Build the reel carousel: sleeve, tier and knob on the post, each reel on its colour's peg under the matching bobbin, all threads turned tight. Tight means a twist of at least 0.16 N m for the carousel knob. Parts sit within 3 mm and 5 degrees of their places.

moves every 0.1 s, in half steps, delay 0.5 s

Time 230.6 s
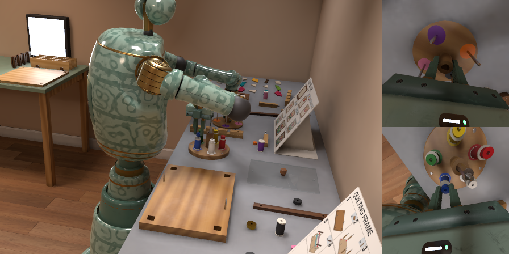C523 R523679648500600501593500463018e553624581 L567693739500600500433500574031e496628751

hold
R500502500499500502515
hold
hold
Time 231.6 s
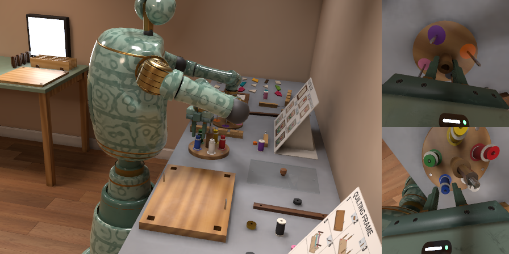C523 R523682648499600500593501463033e552625581 L567693738500600500433500574031e496628751

R530492401498484499500 L498444489500466500500
R529498398500482500500 L494446481500464500500
R529500398499482502500 L489452473500464500500
R529500398497482501504 L487456466502464501500
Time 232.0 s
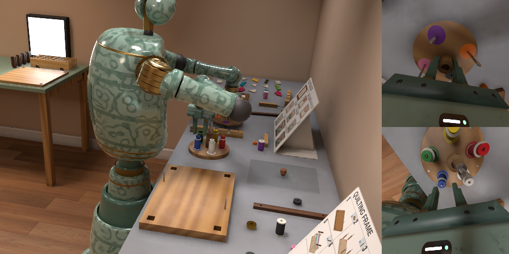C523 R525676642499600500594501465033e554621571 L567685739500600500430500571031e496624754

R531500400498482499500 L486462461501464503500
R531500400498482499500e435490394 L485468455499464502500
R529500398497482501500e429486402 L484472453500464500500
R529500398497484501503 L483476451500464500500
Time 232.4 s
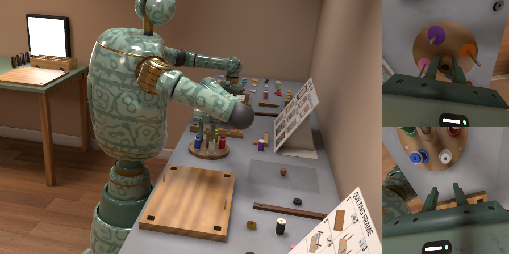C523 R532674620500600501597501477037e549620546 L566673736501600500414500550031e496618756

R530500401500484500500 L484478450500464500500
R530500401500482500500 L484480450500464500500
R529500398498482499500 L482484449500464500500
R529498398498482499500 L480484447500464500500
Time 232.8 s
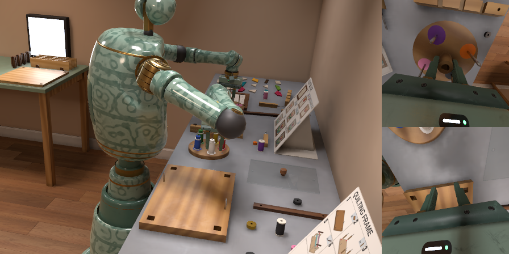C523 R539674598500600501600500491041e535617523 L563665727500600500403500525031e497613757

R530498401500482500500 L480484447499464502500
R531498402500482500500 L482484449499464502500
R530500401500482500500 L482484449500464500500
R530500401498482499500 L482484449500464500500
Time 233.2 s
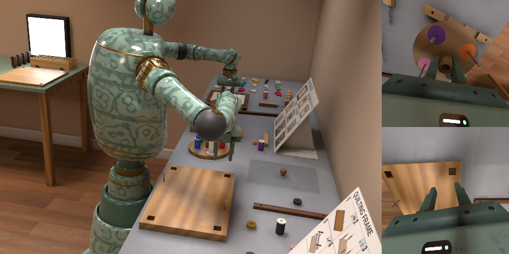C523 R546674576499600501600501504044e518609507 L559661716500600501400500497031e499610756

R528498400498482499500 L482484449500464500500
R527500402500482500500 L484486450500464500500
R528504403500482500500 L484484450500464500500
R529510406498484499500 L482484449500464500500
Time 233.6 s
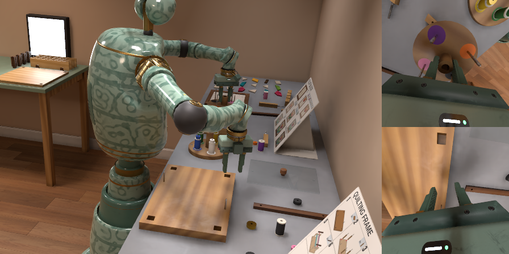C523 R553674554500600501598500517044e505601500 L555658704500600500405500469031e503606754

R527516412498484499500 L482484449500464500500e525486478
R520524433500486500500 L482484449500464500500e523486477
R511532459500490500500 L482484449498464499500e523478477
R505528482 L482484449498464499500
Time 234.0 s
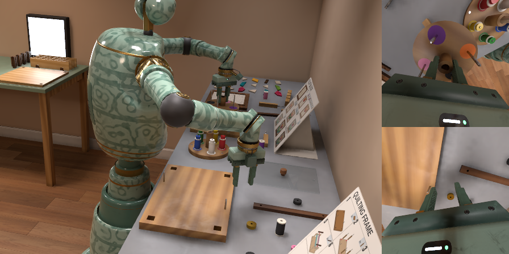C523 R559675532500600501595500531044e499597498 L551655693500600500417500444031e508601750

R501514496498498499500 L481486450500466500500
R500504500 L482484449500464500500
L482486449500464500500
L482488449500464500500
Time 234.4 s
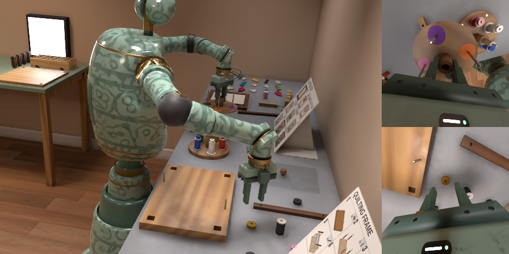C523 R565679515500600501591500541044e499598498 L547652681500600500436500423031e514597745

L482490449500464500500
L480494447498464499500
L480500447498464499500
L483508454500468500500
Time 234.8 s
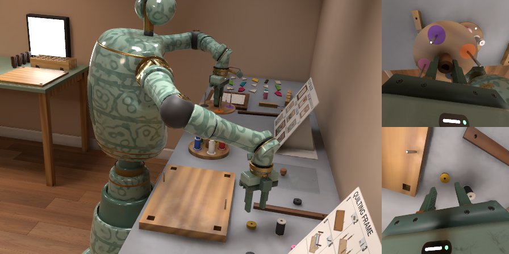C523 R565682514500600500591500542044e500598498 L543649670500600500459500409031e519590737

L488518468500476500500
L494522481498484499500
L497516493e504518498
hold
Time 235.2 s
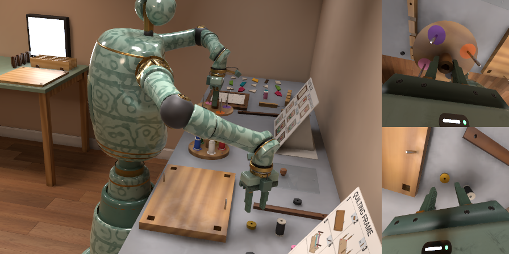C523 R565682514500600500591500542044e500598498 L539648658500600500486500401031e524585728

L499500502
hold
hold
hold
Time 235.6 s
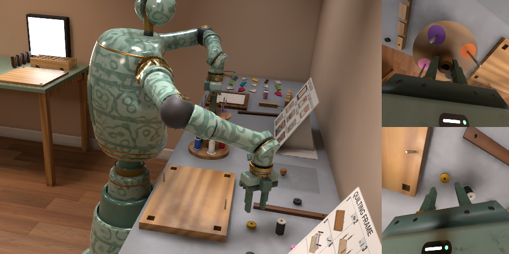C523 R565682514500600500591500542044e500598498 L537652652500600500503500400031e527586723

hold
hold
L498500499
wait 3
L499512502
L498524503498500499500
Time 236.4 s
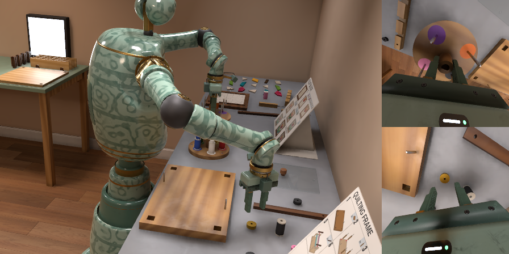C523 R565682514500600500591500542044e500598498 L537652652500600500503500400031e527587723

L498524503
L497518501499500497500
L498512499
L498510499
L499510502
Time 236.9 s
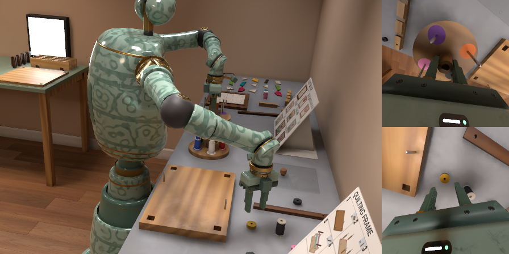C523 R565682514500600500591500542044e500598498 L537654652500600500503500400031e527589724

L499508502
hold
L498500499
hold
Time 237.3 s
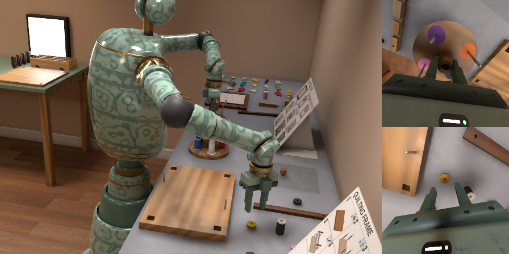C523 R565682514500600500591500542044e500598498 L537658652502600499503499400031e527591724

hold
R498522503 L499512502
R497548505 L499528502
R499560502 L500538500
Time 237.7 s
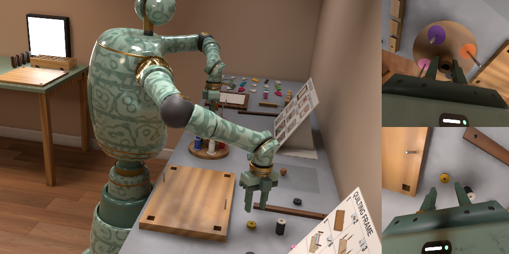C523 R565682514500600500591500542044e500598498 L537660652502600499503499400031e527592724

R499560502 L500538500
R497548501 L497532501
R497532501 L497522501
R498514499
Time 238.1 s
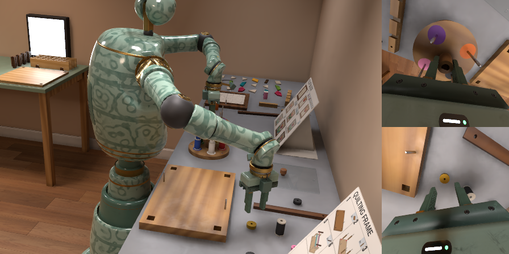C523 R565686514500600500591500542044e502600499 L537662652502600499503499400031e527594724

R500504500
L498500499
R499498502500500500478
R498498499
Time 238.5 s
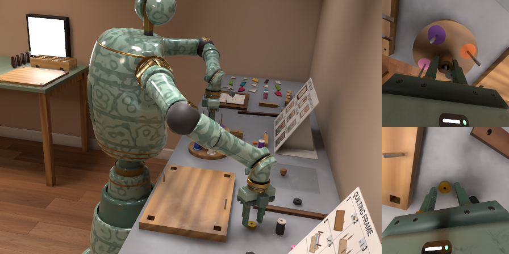C523 R565698515500600500591500542044e505604500 L537670652502600499503499400031e527600723

hold
hold
hold
hold
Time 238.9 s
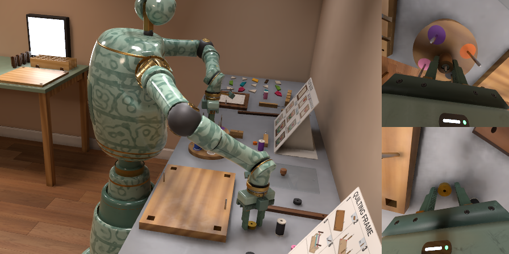C523 R565699515500600500591500542044e505605500 L537671652502600499503499400031e527600723

L499500502500500500519
hold
hold
L500500500
R499484502 L500486500
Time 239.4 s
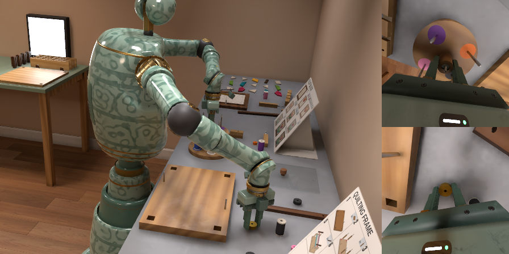C523 R565699515500600500591500542031e505605500 L537671652502600499503499400031e527600723

R499460502 L500460500
R498436503500492500500 L501432503e496456509
R498416506500480500500 L499414509e491444513
R496412524500470500500 L503418531502500501497e481444531
R491420548500466500500 L507436563
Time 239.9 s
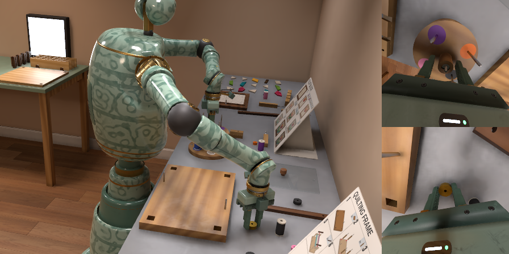C523 R565699515500600500591500542031e505604500 L537671652502600499503499400050e527599723

R487434569501466503500 L511464590499500502500
R482450585501464503500 L513490601
R483466595500464500500 L513508604502500501497
R482478597502464501500 L513518604502500501500
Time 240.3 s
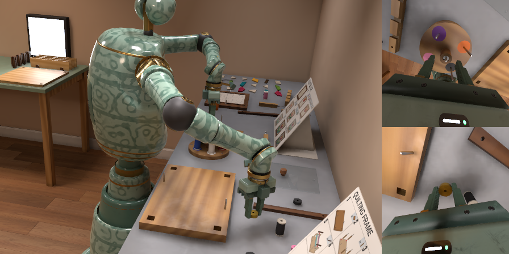C523 R565684516501600500586500551031e499598498 L537655654502600499503499400048e525588727

R482482597502464501500 L511522603
R480484598502464501500 L510522604
R480484598502466501500 L510520604
R482484597500466500500e558524525 L511520603502500501500
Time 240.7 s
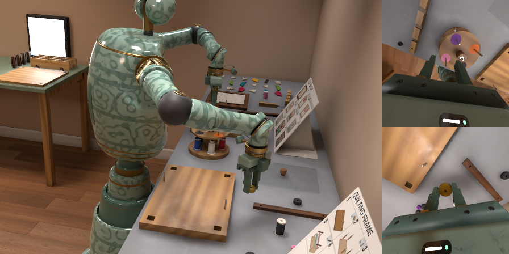C523 R561671532500600500569500572031e500597498 L540649674502600499503499400044e513587744

R482486597500464500500 L513522601502500501497
R482484597500464500500 L513520601
R480484598502464501500 L513520601
R480484598502464501500 L513520601
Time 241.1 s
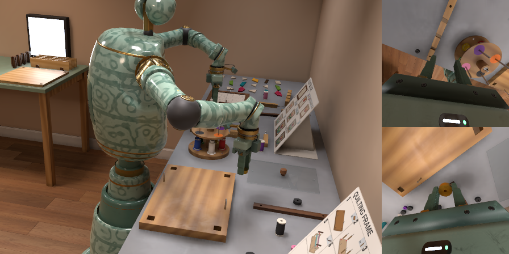C523 R557667553500600500547500588031e508602501 L543654696501600499503499400044e499593758

R482484597500466500500 L513520601
R480484596500466500500 L513520601
R480486596502464501500 L511520603
R482484597502464501500 L511520603
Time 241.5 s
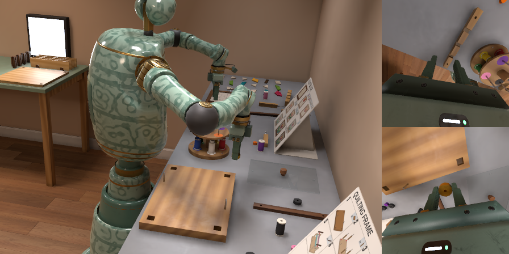C523 R553663574500600500522500598031e523608510 L546658719501600499503499400041e487597764

R480484598502466501500 L513520601
R479484597500466500500 L514520600
R480484596501466498500 L513522601
R482484597503466499500 L514522600503500499500
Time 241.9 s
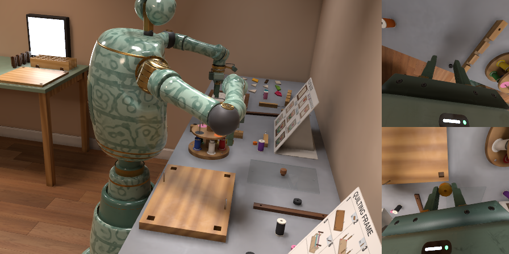C523 R548660596500600500495500600031e540611526 L549663742500600499503499400041e480600767

R482484597502464501500 L513528594
R480484596502464501500 L511536586
R481488594503466499500e508506598 L510538566
R482492590503468499500e500512595 L507538539
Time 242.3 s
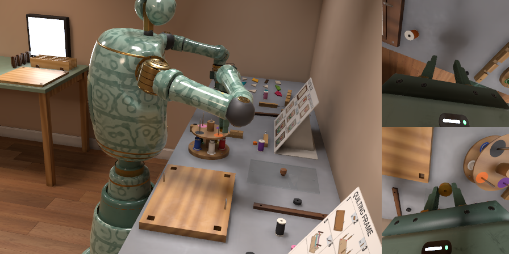C523 R544657617500600499468501595031e552610548 L552668764500600499503499400041e480602767

R485498575502474501500e495514577 L506528516
R488508552502482501500 L505514503
R494512530503490499500 L501504498
R499510509
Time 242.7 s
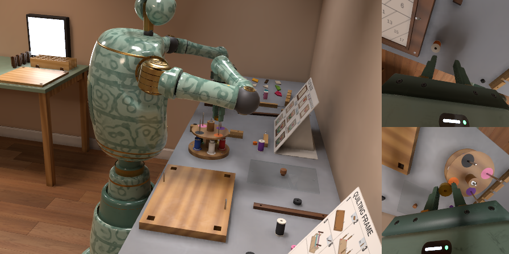C523 R540653639500600499444501583031e557610571 L554675785500600499503499400041e487607763

R500506500
R500502500500500500500
R500500500
hold
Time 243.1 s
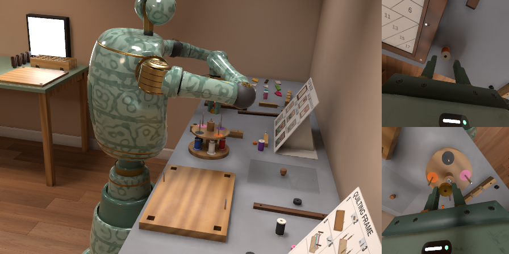C523 R537654653500600499430500571031e556613584 L555681789500600500503500400041e489609762

hold
hold
hold
hold
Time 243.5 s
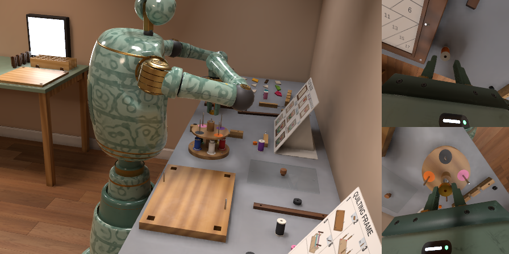C523 R537655654500600500429500571031e555614584 L555681788500600500503500400041e489609762

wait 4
R497500498 L498500499
hold
R498498499
hold
hold
R496512499 L499514502
R493522500498500499500 L499530502
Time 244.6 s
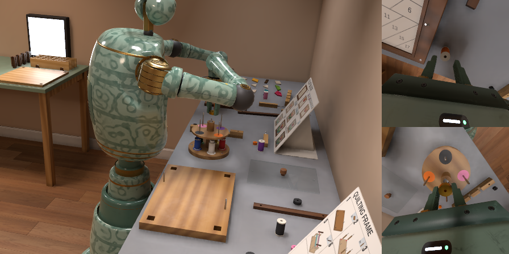C523 R537656654500600500429500571031e555614584 L555681788500600500503500400041e489609762

R494520498 L500538500
R498514499 L500536500
R498510499 L500528500
R498510499 L500518500500500500481
R498512499 L498510499
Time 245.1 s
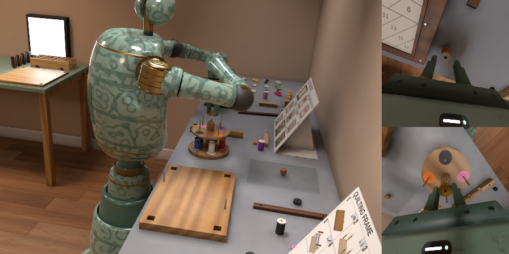C523 R536658654500600500429500571031e555615585 L555684789500600500503500400041e490611761

R498514499
hold
hold
R500502500500546500500
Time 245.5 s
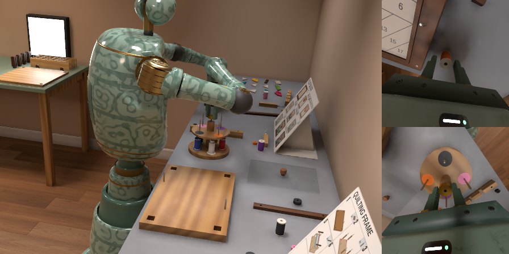C523 R536661654500600499429501571031e554618584 L555691789500600500503500400025e492614759

R500502500501592498500e506476499
R500502500501606498500
R498500499500606500500
R498500499500606500500
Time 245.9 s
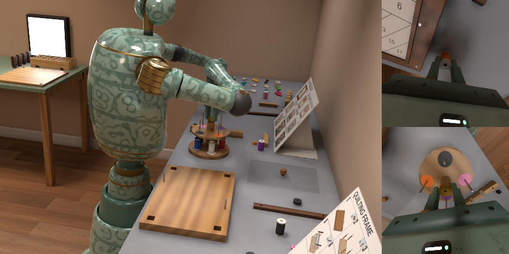C523 R536663654500600500429501571030e554619584 L555691789500600500503500400025e492614759

R500500500500608500504e506466502
R501500498500608500500
R499500497501606498500
R499500497501606498500e503466502
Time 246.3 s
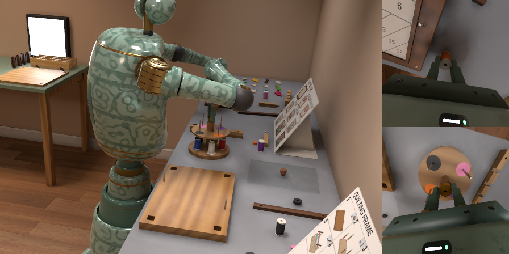C523 R536663654500600500496500600029e556612584 L555691789500600500503500400025e492614759

R499498497500608500500
R499498497500608500500
R499498497499606497500e501464503
R498498496499606497500
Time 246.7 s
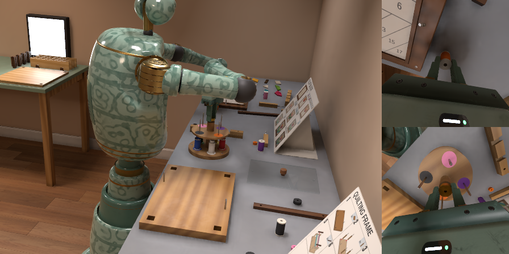C523 R536663654500600500571500571029e557604584 L555691789501600500503500400025e492614759

R497498498501606498500
R497498498501606498500
R497498498500606500500
R497498498500606500500e494462508
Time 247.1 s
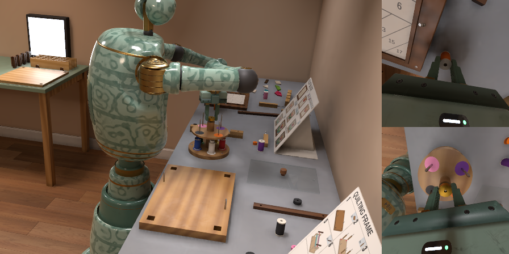C523 R536663654500600500600500496029e557597585 L555691789500600500503500400025e492614759

R496498499500606500500
R496498499500606500500
R496496499501600498500e491468513
R496496499501562498500
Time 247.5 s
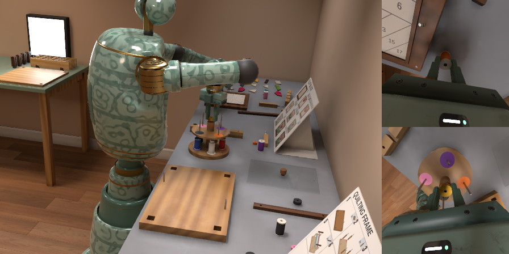C523 R536663654500600500566500425029e556588587 L555691789500600500503500400025e492614759

R496496499500520500500
hold
hold
R494498501500500500515
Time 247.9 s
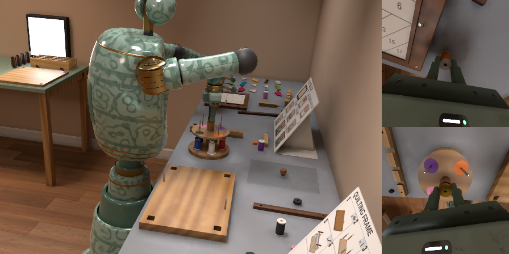C523 R536663654500600499492499400029e555581589 L555691789500600500503500400025e492614759

hold
hold
R500498500
R500498500500476500500
R500500500499436502500
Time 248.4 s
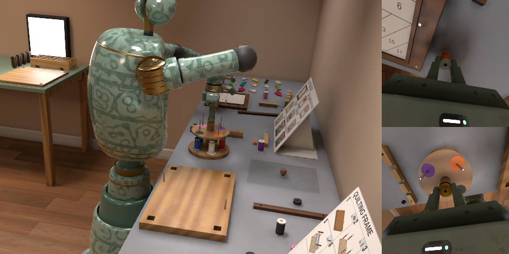C523 R536663653501600499482500402029e554580589 L555691789500600500503500400025e492614759

R498500499499408502500
R500500500500400500500
R500500500500400500500
R500500500499400502500
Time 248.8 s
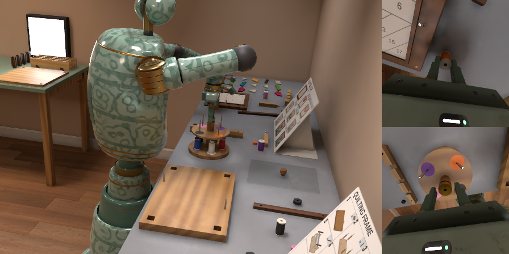C523 R536663654501600499485500401044e555580589 L555691789500600500503500400025e492614759

R500500500497400501500e505538493
R498500499498400499500
R498500499500400500500
R500500500499400502500
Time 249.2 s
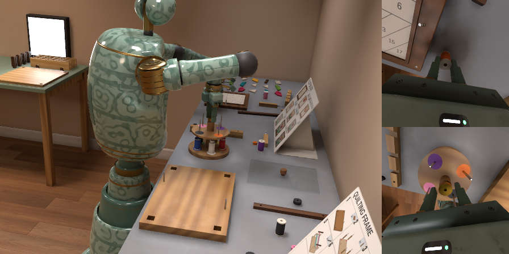C523 R536663654500600500551500414044e556587587 L555691789500600500503500400025e492614759

R500500500499400502500
R500500500500402500500e499538497
R500500500498402499500
R500500500497400501500
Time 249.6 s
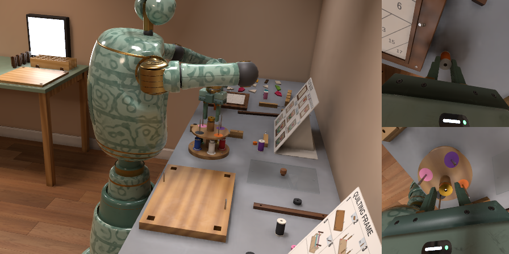C523 R536663654501600500596499474044e557595585 L555691789500600500503500400025e492614759

R499500502499400502500
R498500499500400500500e495538497
R498500499500400500500
R500502500499400502500
